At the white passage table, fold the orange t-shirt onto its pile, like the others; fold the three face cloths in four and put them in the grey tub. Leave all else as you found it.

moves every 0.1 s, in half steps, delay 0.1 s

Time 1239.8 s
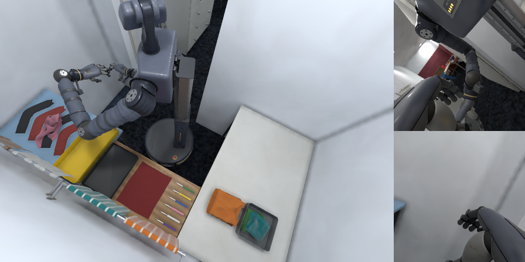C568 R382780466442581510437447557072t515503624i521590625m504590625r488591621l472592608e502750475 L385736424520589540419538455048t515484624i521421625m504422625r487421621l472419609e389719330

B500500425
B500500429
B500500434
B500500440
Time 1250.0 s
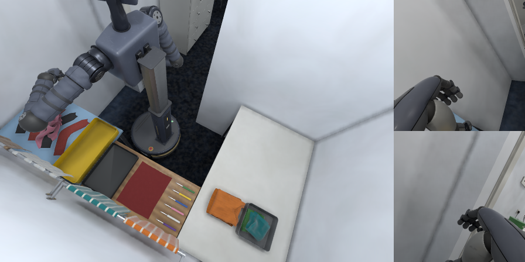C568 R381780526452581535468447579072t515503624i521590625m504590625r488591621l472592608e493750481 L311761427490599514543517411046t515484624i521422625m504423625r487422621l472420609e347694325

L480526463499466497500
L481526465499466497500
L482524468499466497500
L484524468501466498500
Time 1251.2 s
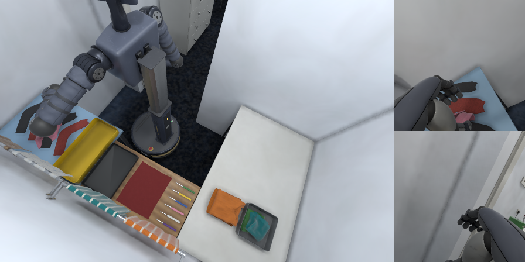C568 R381780526452581535468447579072t515503624i521590625m504590625r488591621l472592608e493750481 L300777404489599505594512468046t515484624i521422625m504423625r487422621l472420609e353700323

L493522472498466499500e508528507
L494522475501466498500e507530509
L496520477501466498500e507532511
L495518479499468497500e506532513
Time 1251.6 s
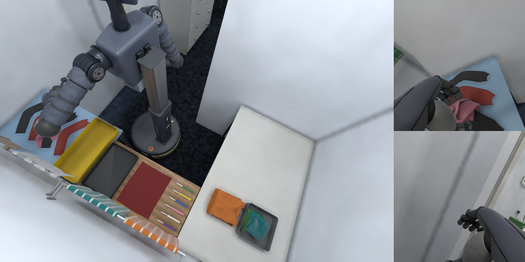C568 R381780526452581535468447579072t515503624i521590625m504590625r488591621l472592608e493750481 L298782397490599502599510493046t515484624i521422625m504423625r487422621l472420609e354706324

L498516482499470497500e504528512
L499512487498474499500
L499508491498480499500
L500506496500488500500
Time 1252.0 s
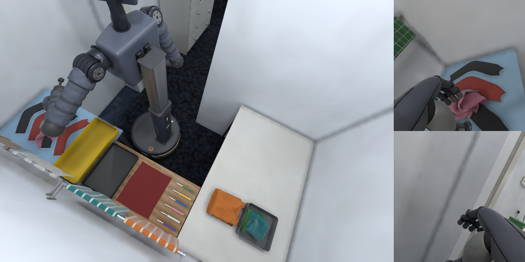C568 R381780526452581535468447579072t515503624i521590625m504590625r488591621l472592608e493750481 L298786393491600499598509516046t515484624i521422625m504423625r487422621l472420609e355712327

L501504498500494500500
hold
hold
hold
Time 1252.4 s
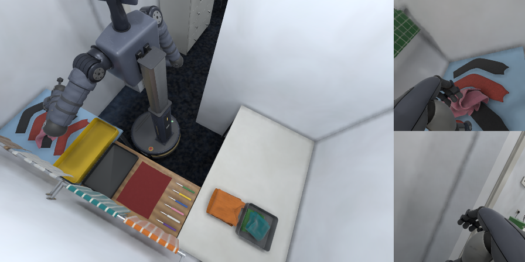C568 R381780526452581535468447579072t515503624i521590625m504590625r488591621l472592608e493750481 L298787392491600498597509522046t515484624i521422625m504423625r487422621l472420609e356714328

L502502505501502498500
L508504518501510498500
L516508538501520496500e509522510
L523512558503528492500e516536514
L532512574503536492500e518544520
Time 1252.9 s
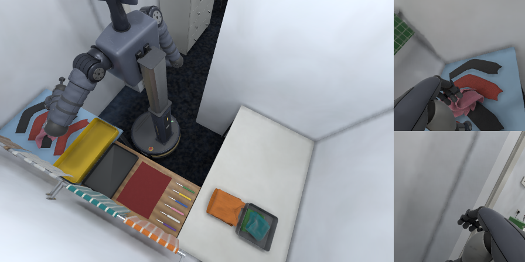C568 R381780526452581535468447579072t515503624i521590625m504590625r488591621l472592608e493750481 L299788397493600499599507515046t515484624i521422625m504423625r487422621l472420609e356717329

L536508586506546496500e523548524
L541504596506552500500e528552527
L543496603509554505500e532556533
L542488605509556510500e539558538
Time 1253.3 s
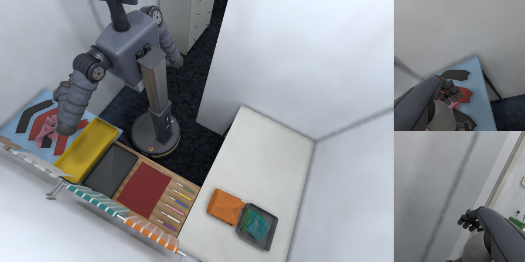C568 R381780526452581535468447579072t515503624i521590625m504590625r488591621l472592608e493750481 L307790415497600504598504482046t515484624i521422625m504423625r487422621l472420609e361727334

L538480604509556516500e543558539
L534472598511552521500e546554543
L529464590512546526500e549550541
L522458579510540531500e546544543
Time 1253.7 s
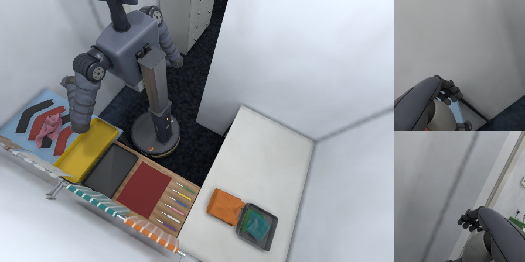C568 R381780526452581535468447579072t515503624i521590625m504590625r488591621l472592608e493750481 L315786439489598514581516444046t515484624i521422625m504423625r487422621l472420609e370740343

L518458566509534533500e545538540
L512460555508528531500e544532537
L506464543507520528500e537524533
L503470531506514524500e529518526
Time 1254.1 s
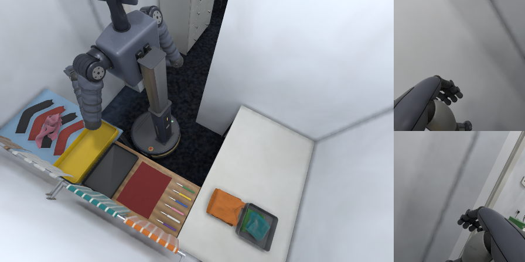C568 R381780526452581535468447579072t515503624i521590625m504590625r488591621l472592608e493750481 L319776455472593525557537427046t515484624i521422625m504423625r487422621l472420609e380749352

L502478522505510517500e523512519
L501486513503506510500e515508512
hold
hold
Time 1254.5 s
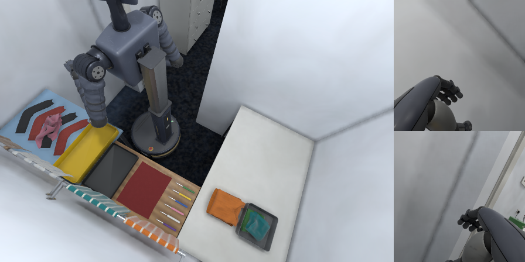C568 R381780526452581535468447579072t515503624i521590625m504590625r488591621l472592608e493750481 L319771460462587531546547424046t515484624i521422625m504423625r487422621l472420609e385752357

hold
B500500501
B500500505
B500500513
B500500521
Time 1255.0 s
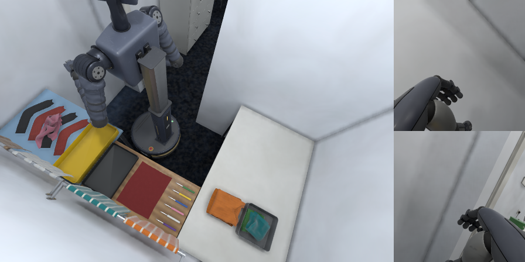C568 R380780526452581535468447578072t515503624i521590625m504590625r488591621l472592608e492750482 L318771459462587531546547425046t515484624i521422625m504423625r487422621l472420609e385752357

L499500497 B500500529
B500500535
R498500499 B500500542
B500500548
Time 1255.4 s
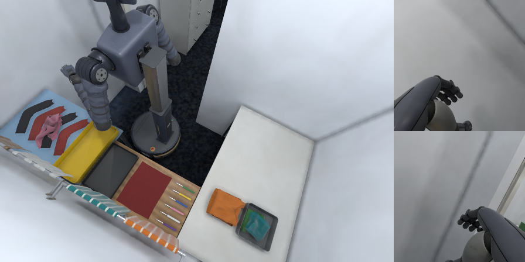C568 R371780520449581530460447575072t515503624i521590625m504590625r488591621l472592608e488750486 L316771447459587527553547429046t515484624i521422625m504423625r487422621l472420609e391752352

B500500554
R501500498 L501500498 B500500559
B500500564
B500500568
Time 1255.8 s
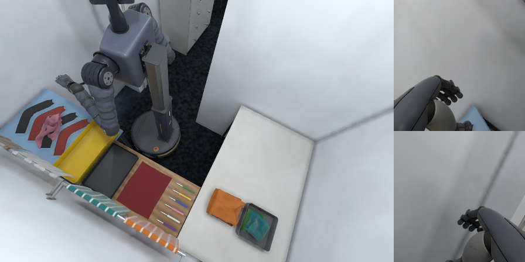C568 R356780506445581521448447567072t515503624i521590625m504590625r488591621l472592608e477750492 L314771425455587519564547439046t515484624i521422625m504423625r487422621l472420609e404751345

B500500572
B500500576
R498498499 B500500578
B500500580
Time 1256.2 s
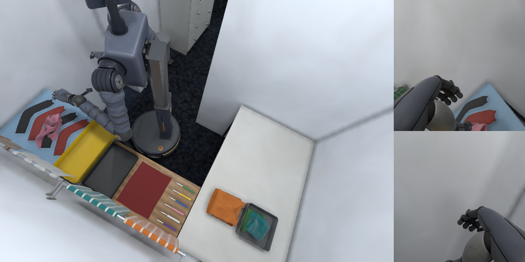C568 R340780485441581508434447554072t515503624i521590625m504590625r488591621l472592608e462750498 L318771396452587509576547456046t515484624i521422625m504423625r487422621l472420609e423751338

R501500498 B500500582
B500500582
B500500582
B500500581
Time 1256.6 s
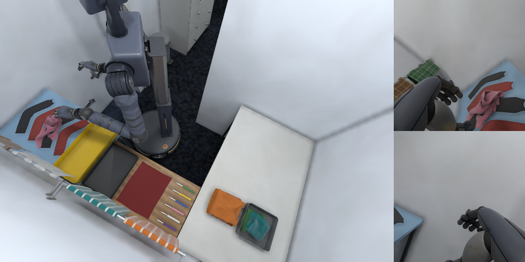C568 R329780457441581493423447536072t515503624i521590625m504590625r488591621l472592608e443750501 L329771366451587496585547476046t515484624i521422625m504423625r487422621l472420609e446751337

B500500580
B500500577
B500500574
B500500571
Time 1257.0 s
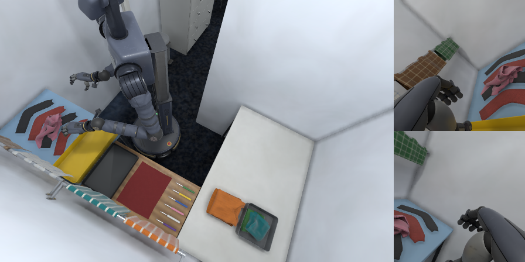C568 R325780429445581479417447516072t515503624i521590625m504590625r488591621l472592608e425750499 L347771341453587485588547497046t515484624i521422625m504423625r487422621l472420609e468751340

B500500567
R499500502 B500500562
B500500556
B500500551
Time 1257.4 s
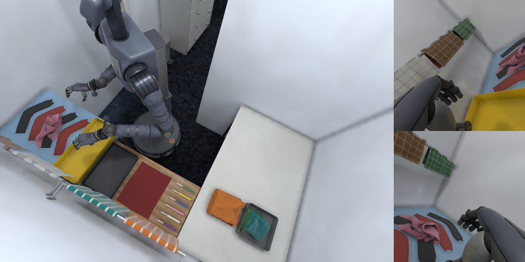C568 R327780406450581468415447499072t515503624i521590625m504590625r488591621l472592608e410750494 L366771324457587476587547515046t515484624i521422625m504423625r487422621l472420609e485751348

B500500545
B500500538
B500500531
R499500502 L497500501 B500500524
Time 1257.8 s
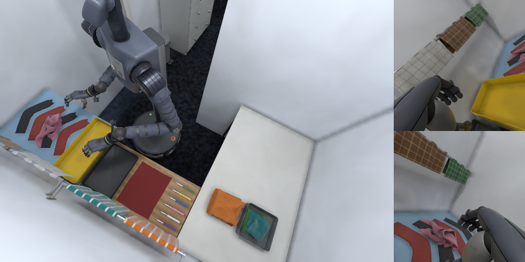C568 R330780391455581462416447488072t515503624i521590625m504590625r488591621l472592608e401750489 L381771315461587470584547527046t515484624i521422625m504423625r487422621l472420609e496751355

B500500517
R499500502 L497498501 B500500510
hold
hold
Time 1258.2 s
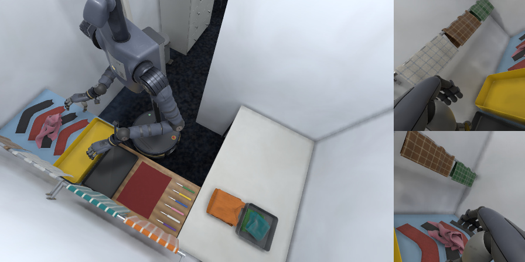C568 R332780386457581460417447484072t515503624i521590625m504590625r488591621l472592608e398750487 L385770313462587468583547530046t515484624i521422625m504423625r487422621l472420609e499752358

hold
R490500505499500497500t500508500i500492500m500493500r500493500l501491501 B500500500
R479502511496502494500t500513500i500487500m500488500r500487500l501486501
R466506517493502491500t500513500i500487500m500488500r500488500l500487500
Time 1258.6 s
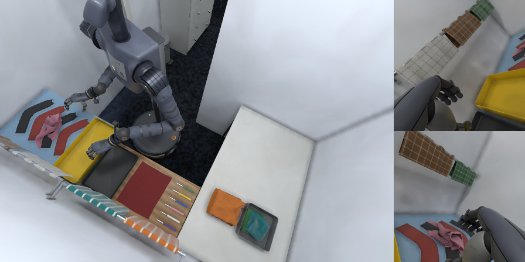C568 R331781387458581459416448484064t515507624i521585625m504586625r488586621l473586609e397750488 L385770312462587468583547530046t515484624i521422625m504423625r487422621l472420609e499752358

R454508521490504488500t500511500i500488500m500488500r500488500l499490500
R444508524487504484500t500510500i500490500m500489500r500490500l499496500
R436512528485504482500t500508500i500496500m500495500r500495500l500495500e449490522
R433514526485504482500t500502500i500497500m500496500r500496500e445488522
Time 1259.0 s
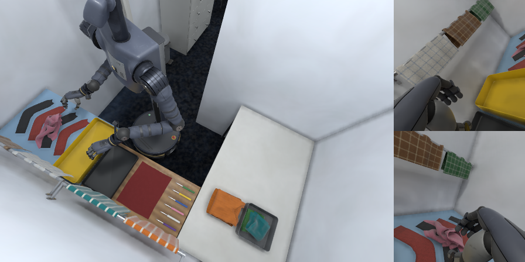C568 R320782392465581453411456491034t515522624i521570625m504571625r488571621l472574609e391749491 L385770313462587468583547530046t515484624i521422625m504423625r487422621l472420609e499752358

R433516524485506482500t500502500r500498500e447488517
R434518523484506481500t500506499i500496500m500497500
R434522523484506479500t500502500i500499500m500499500
R433522520484506479500t500507498i500496499m500498499
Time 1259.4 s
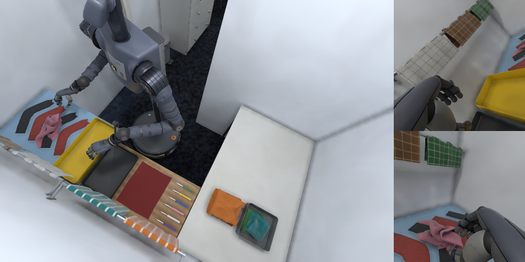C568 R306786397475579445405469499026t515527624i521567625m504568625r488569621l473571609e379746494 L385770313462587468583547530046t515484624i521422625m504423625r487422621l472420609e499752358

R434524518484506481500t500498500i500501500m500501500
R435526514485506484500
R436530511488508487500
R437532504489508490500
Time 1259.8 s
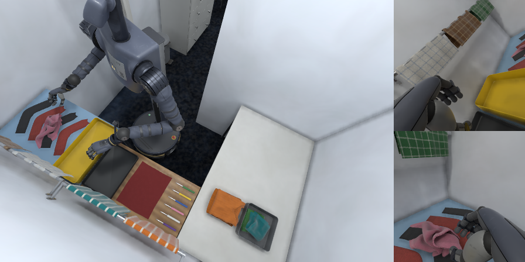C568 R291792400483575436402483506027t515526624i521568625m504568625r488569621l473571609e369744495 L385770313463587468583547530046t515484624i521422625m504423625r487422621l472420609e499752358

R439534499489508490500
R442538496489508490500
R445540493489506490500
R450536490491506490500
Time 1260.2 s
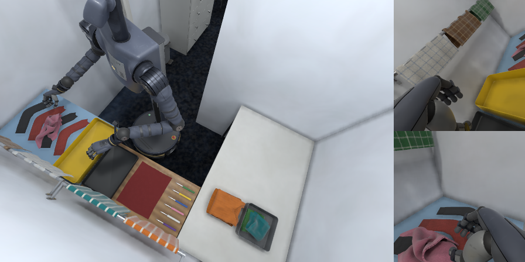C568 R278800399485570431401492513028t515525624i521568625m504568625r488569621l473571609e361745488 L385770313463587468583547530046t515484624i521422625m504423625r487422621l472420609e499752358

R457530490493506491500
R469524491494504493500
R481518493495504496500
R491510497
